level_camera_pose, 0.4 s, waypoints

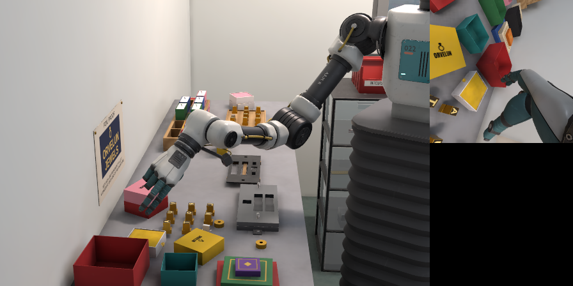R -153 614 1299, -58 81 12, -21 -1 -98, 96, tips 15 -12 123, 24 105 124, 6 107 125, -10 40 65, -21 40 59. Base. Camera 738, 0 34 94, 100 0 0
R462653575442581512479499402096t500500500i500500500m500500500r500500500l500500500 B500500500

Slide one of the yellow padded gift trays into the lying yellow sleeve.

B515509500
